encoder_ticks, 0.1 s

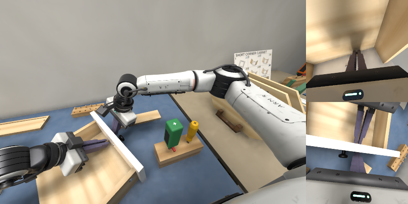R joints 91 19 -93 95 -89 65 134, 463 59 67, 8 37 -93, 84 47 26, 0. L joints 86 64 -105 132 -127 39 19, 437 109 43, 45 -52 -73, 85 49 17, 7. Torso joints 292. Base. Camera 151 -26 472, 73 -23 -64, -30 -95 0
3083,2262,989,3126,1040,2787,3576,0,3031,2771,851,3549,608,2487,2266,7,292,0,0,2048

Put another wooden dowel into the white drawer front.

3076,2253,995,3133,1048,2771,3578,0,3023,2756,858,3537,599,2464,2271,0,292,0,0,2048
